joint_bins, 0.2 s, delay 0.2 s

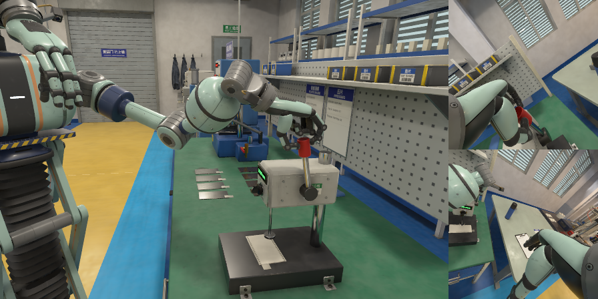R joints 122 28 -83 120 -92 96 -89, 433 -36 485, 0 0 -100, 100 0 0, 96, tips 15 -12 123, 21 106 124, 4 106 125, -13 107 122. L joints 67 16 -25 67 -11 -91 48, 764 336 366, 23 21 -95, -68 -66 -31, 11, tips 17 -28 107, 18 -65 109, 6 -43 65, -10 -41 58. Torso joints 482. Camera 979 -275 538, -57 78 -27, 81 59 1

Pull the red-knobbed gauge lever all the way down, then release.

129 128 129 128 129 128 128 255 128 128 128 128 128 128 128 128 128 128 128 128 128 128 128 128 128 128 128 0 128 128 128 128 128 128 128 127 128 128 128 128 128
